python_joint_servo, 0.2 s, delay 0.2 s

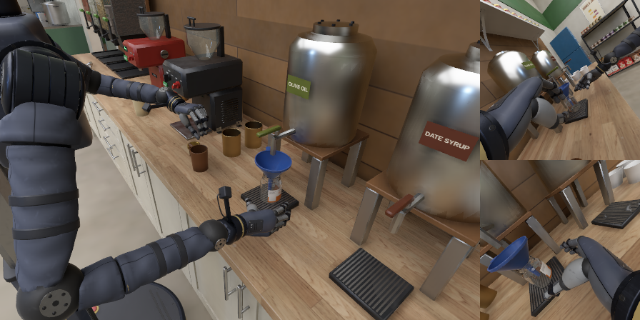R joints -23 27 4 103 24 -5 81, 485 -328 1004, 71 62 -33, 65 -76 0, 96, tips 15 -11 123, 21 104 124, 3 104 125, -12 105 122, -28 102 103. L joints 39 44 -64 104 -55 27 106, 455 -3 1106, 10 -66 -75, -17 73 -66, 26, tips 15 -26 124, 24 -67 125, 7 -67 126, -10 -40 66, -22 -39 59. Torso joints 904. Camera 67 -764 1557, 49 67 -55, 81 -59 0
right.servo_j([-0.408, 0.470, 0.067, 1.795, 0.413, -0.089, 1.414])
right.gripper.move(0.096)
right.move_thumb(0.015, -0.011, 0.123)
right.move_index(0.021, 0.104, 0.124)
right.move_middle(0.003, 0.104, 0.125)
right.move_ring(-0.012, 0.105, 0.122)
right.move_little(-0.028, 0.102, 0.103)
left.servo_j([0.673, 0.765, -1.111, 1.815, -0.953, 0.474, 1.855])
left.gripper.move(0.026)
left.move_thumb(0.015, -0.026, 0.124)
left.move_index(0.024, -0.067, 0.125)
left.move_middle(0.007, -0.067, 0.126)
left.move_ring(-0.010, -0.040, 0.066)
left.move_little(-0.022, -0.039, 0.059)
torso.move(0.904)

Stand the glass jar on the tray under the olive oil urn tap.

right.servo_j([-0.440, 0.495, 0.080, 1.809, 0.431, -0.071, 1.425])
right.move_middle(0.004, 0.104, 0.125)
right.move_little(-0.028, 0.103, 0.103)
left.servo_j([0.674, 0.766, -1.113, 1.818, -0.955, 0.471, 1.858])
left.move_little(-0.021, -0.039, 0.059)
